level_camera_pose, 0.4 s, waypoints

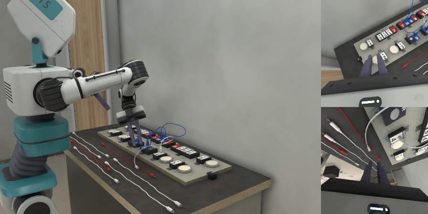R -115 439 1295, 23 78 -59, 96 -27 1, 19. L -331 375 1785, 56 82 11, 19 0 -98, 19. Base. Camera 554, -1 21 98, 100 3 0
R471610574523578441596473501019 L417594696556582511519500402019 B500500500

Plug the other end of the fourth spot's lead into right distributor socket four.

R470622572531559426593497536019
